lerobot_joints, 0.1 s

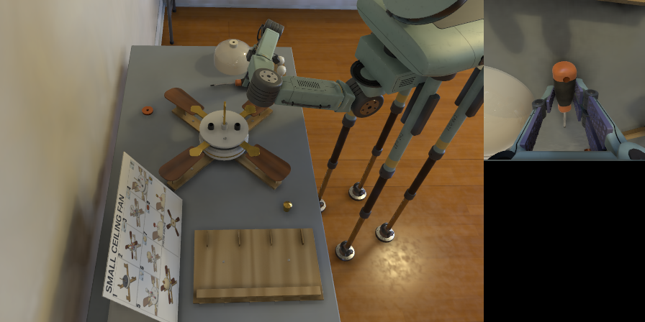R joints 6 104 92 121 95 88 68, 464 -399 811, 30 -8 -95, 27 96 0, 32. Torso joints 587. Base. Camera 1072 824 2042, -27 -54 -79, -92 39 5
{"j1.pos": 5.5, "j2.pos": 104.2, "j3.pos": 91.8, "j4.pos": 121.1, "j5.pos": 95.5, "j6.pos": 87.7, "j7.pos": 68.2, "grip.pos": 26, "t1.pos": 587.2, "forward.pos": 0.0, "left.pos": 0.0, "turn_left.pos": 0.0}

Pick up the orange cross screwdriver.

{"j1.pos": 5.2, "j2.pos": 105.7, "j3.pos": 89.4, "j4.pos": 120.7, "j5.pos": 93.1, "j6.pos": 88.9, "j7.pos": 69.1, "grip.pos": 17, "t1.pos": 587.2, "forward.pos": 0.0, "left.pos": 0.1, "turn_left.pos": 0.0}
